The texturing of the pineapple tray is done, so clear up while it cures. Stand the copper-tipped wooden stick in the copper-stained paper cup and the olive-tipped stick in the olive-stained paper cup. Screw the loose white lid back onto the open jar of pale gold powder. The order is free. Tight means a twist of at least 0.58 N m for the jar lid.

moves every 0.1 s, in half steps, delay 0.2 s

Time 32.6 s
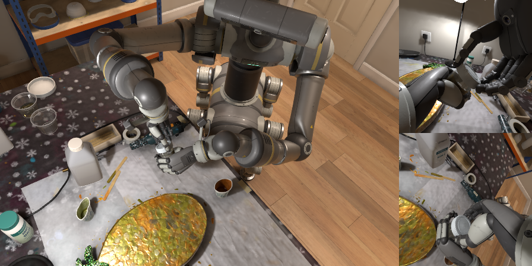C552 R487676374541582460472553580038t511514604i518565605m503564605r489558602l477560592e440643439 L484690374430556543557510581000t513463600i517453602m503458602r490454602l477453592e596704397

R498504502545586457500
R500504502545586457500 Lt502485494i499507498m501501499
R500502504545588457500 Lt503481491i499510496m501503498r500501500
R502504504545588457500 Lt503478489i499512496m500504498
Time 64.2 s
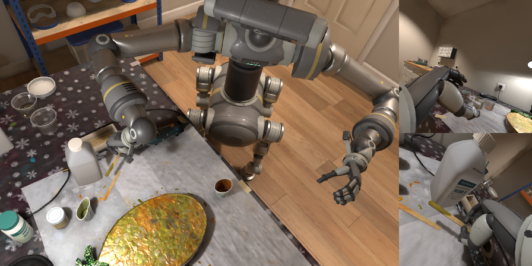C552 R449712387498600503407497538001t514529590i516547591m505538553r492534548l482534543e436653445 L601680348411528464482551584061t513498604i518424605m503424605r490423602l477423591e683689444

R498478440533456518500
R496478442533456520500
R492480443533456518500
R489480445533454518500
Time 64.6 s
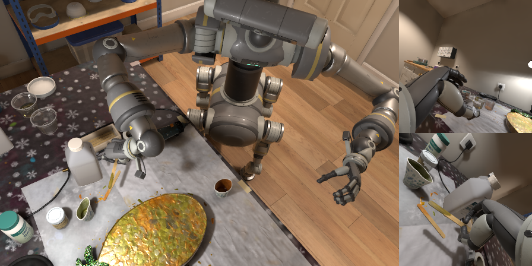C552 R448705374480595525402479503001t514529590i516547591m505538552r491535547l482535543e446645429 L601680347411528464482550584061t513498604i518424605m503424605r490423602l477423591e683689444

R485480449533454518500
R483480453533456518500
R479480455533456518500
R477480456533456518500
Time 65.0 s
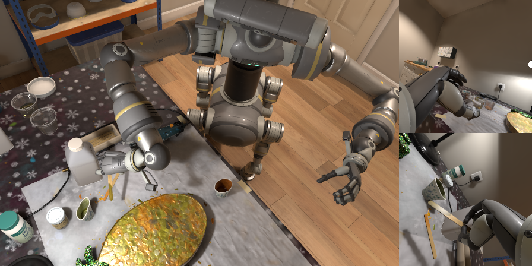C552 R445701364460585535409471469001t514529590i516547591m505538552r491535547l482535543e451643424 L601680347411528464482550584061t513498604i518424605m503424605r490423602l477423591e683689444

R475480456533456518500e502502498
R470482460533454518500e492512505
R466482464533454518500e481520513
R464480466533456518500e477522519
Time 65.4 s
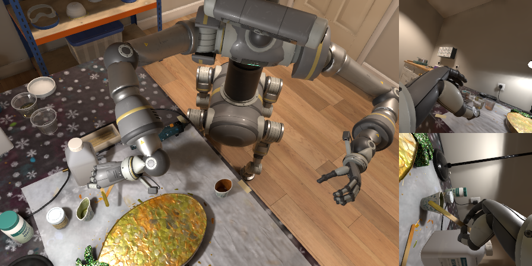C552 R439695353435566537432472432001t514529590i516547591m505538552r491535547l482535543e454643422 L601680347411528464482550584061t513498604i518424605m503424605r490423602l477423591e683689444

R460482467533456518500e474520524
R456482469533456518500e474512528
R455482475531458518500e476506529
R461486478527464516500e478510527
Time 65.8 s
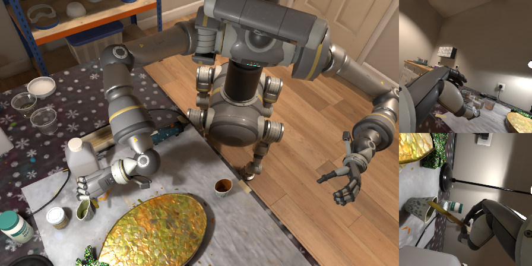C552 R432691346419551529458483411001t514529590i516547591m505538552r491535547l482535543e450646425 L601681347411528464482550585061t513498604i518424605m503424605r490423602l477423591e683689444

R473502484519474509500e485512517
R485518491510486505500
R494518496504494502500
R498506500
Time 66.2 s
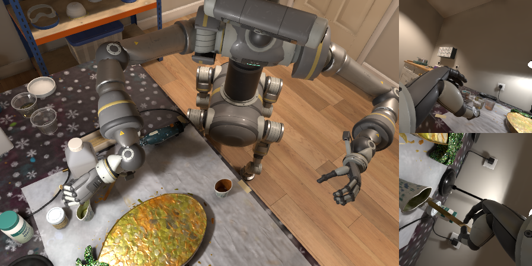C552 R423688341408537515483498401001t514529590i516547591m505538552r491535547l482535543e446648430 L601680348411528464482550584061t513498604i518424605m503424605r490423602l477423591e683689444

hold
hold
R504520498
R508538499
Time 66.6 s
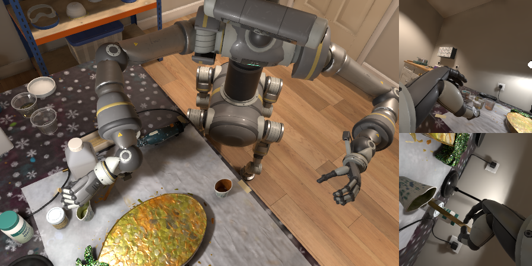C552 R423690341407536513486500401001t514529590i516547591m505538552r491535547l482535543e445649430 L601680348411528464482550584061t513498604i518424605m503424605r490423602l477423591e683689444

R510550499
R510552501
R510550501
R508540499
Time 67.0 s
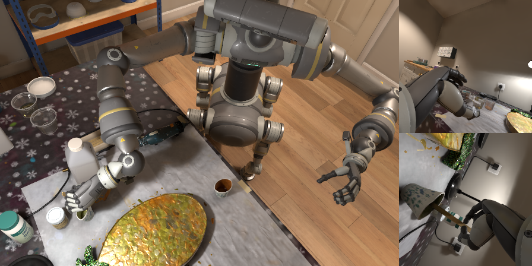C552 R424697340408536513486500401001t514529590i516547591m505538552r491535547l482535543e446652428 L601681347411528464482550584061t513498604i518424605m503424605r490423602l477423591e683689444

R504522498
R502508500
hold
Rt502507497r500501500
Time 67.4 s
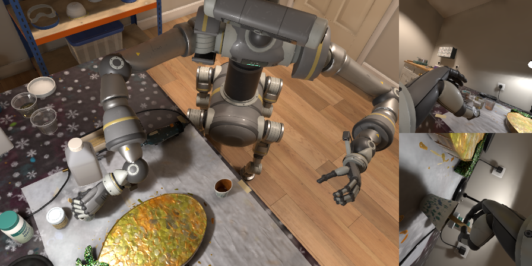C552 R425705340408536513486500401001t514529590i516547591m505538552r491535547l482535543e447656427 L601681347411528464482550584061t513498604i518424605m503424605r490423602l477423591e683689444

hold
hold
hold
Rt501503498i500497498
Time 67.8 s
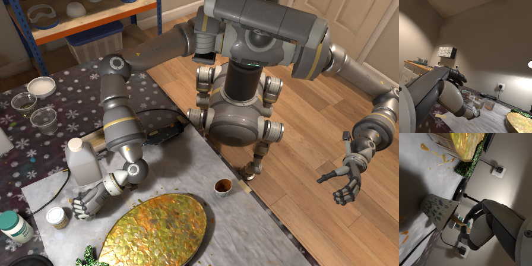C552 R426706340408536513486500401001t515529590i516547591m505538552r491536547l482535543e447656426 L601681347411528464482550584061t513498604i518424605m503424605r490423602l477423591e683689444

Rt500500499i500499500
Rt500499500i500501500
hold
Rt500498500i500502500
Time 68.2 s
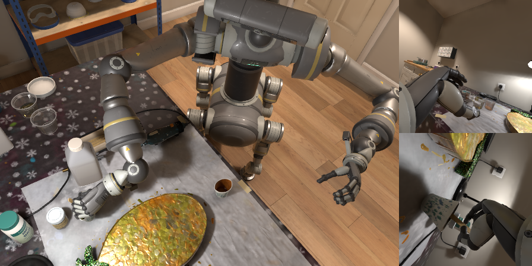C552 R426706340408536513486500401002t515529590i516547591m505538552r491536547l482535543e447656427 L601681347411528464482550584061t513498604i518424605m503424605r490423602l477423591e683689444

Rt500496500i499506500m500499504r500498502l501498502
Rt500495500i499507500m500500505r500497503l501498503
Rm500500505r500499505l500499504
Rm500500505r500500504l500499503
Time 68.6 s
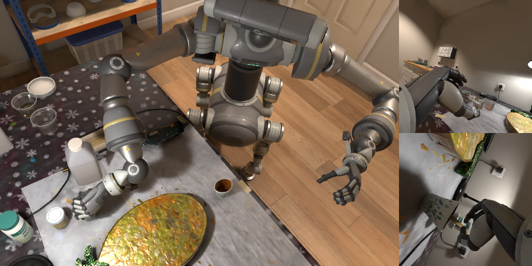C552 R426706340408536513486500401005t515527590i516550591m505538553r491535548l482535543e447656427 L601680347411528464482550584061t513498604i518424605m503424605r490423602l477423591e683689444

Rm500499504
Rm500499504r500500502l500500501
Rr500500502l501500501
Rl501500501
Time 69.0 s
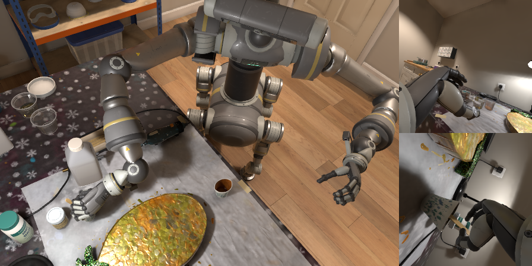C552 R426706340408536513486500401011t515523590i515555591m505537560r491534553l482533547e447656427 L601680347411528464482550584061t513498604i518424605m503424605r490423602l477423591e683689444

Rr500500502l500500501
Rl500500501
R508490499i500501500l500500501e504490494
R524474498e507484490
R542460497496504500500e511480489
R552458501488510497500e513484487
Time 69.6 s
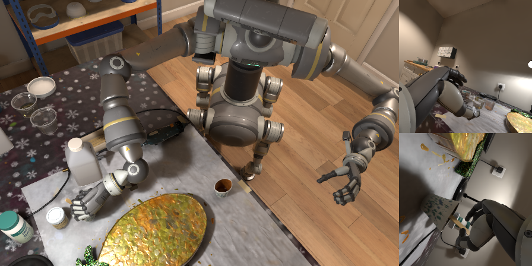C552 R427704340408536513486500401011t515523590i515556591m505537562r492534555l482533549e448654426 L601680347411528464482550584061t513498604i518424605m503424605r490423602l477423591e683689444

R552468507474518492500e513492487
R545486519461526488500e509506489
R539502524453532487500e509516489
R532508526451534485500
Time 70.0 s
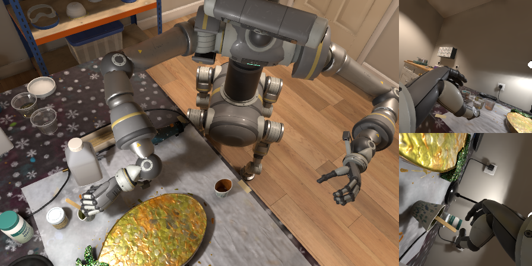C552 R436697341410540516479491403011t515523590i515556591m505537562r492534556l482533550e450652424 L601680347411528464482550584061t513498604i518424605m503424605r490423602l477423591e683689444

R528508528453536483500
R526510532453536483500
R526510534455536481500
R524510538455536479500
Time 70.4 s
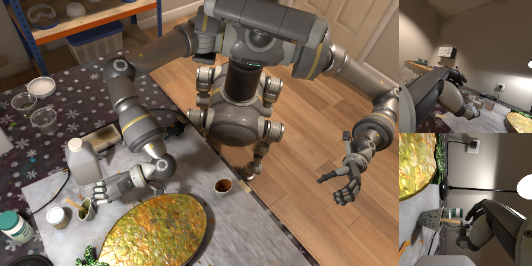C552 R444699348422558521450460423011t515523590i515556591m505537562r492534556l482533550e451658422 L601680347411528464482550584061t513498604i518424605m503424605r490423602l477423591e683689444

R519510541457538475500e496504506
R515512543460538473500e496468504
R513512545462538470500e494452508
R509512549464538468500e485464519
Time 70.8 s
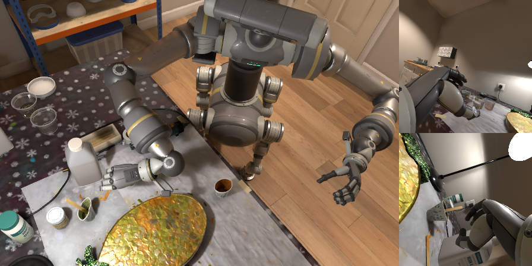C552 R449701355436574518429451450011t515523590i515556591m505537562r492534556l482533550e451660423 L601680347411528464482550584061t513498604i518424605m503424605r490423602l477423591e683689444

R505512548468540466500e476482529
R503514548470540464500e472490534
R501514546472540462500e471482540
R495510548478542461500e471482546
